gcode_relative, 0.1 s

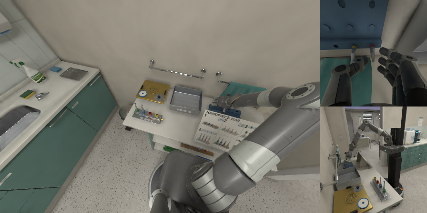R 727 -127 122, 55 11 -83, -3 99 11, 27, tips 0 -26 176, 30 24 178, 0 24 178, -30 24 178. Base. Camera 8 180 904, 54 19 -82, 33 -95 0

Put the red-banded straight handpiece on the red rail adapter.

G91 G1 X1.6 Y-0.4 Z-2.2 A0.0 B0.0 C0.0 S26.6
M100 (thumb) 0.0 1.5 0.1
